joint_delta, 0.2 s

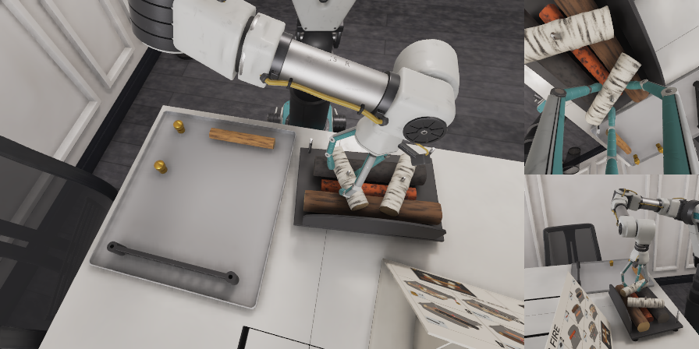R joints 111 9 -107 91 -81 86 -31, 488 60 105, 5 -18 -98, 34 -92 19, 55, tips 0 -27 201, 31 20 199, -32 19 200. Torso joints 258. Base. Camera 792 -65 694, -45 -10 -89, -9 99 -7

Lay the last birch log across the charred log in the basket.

R494498496499494494502485t500525493i493481497m506482497 B500500500
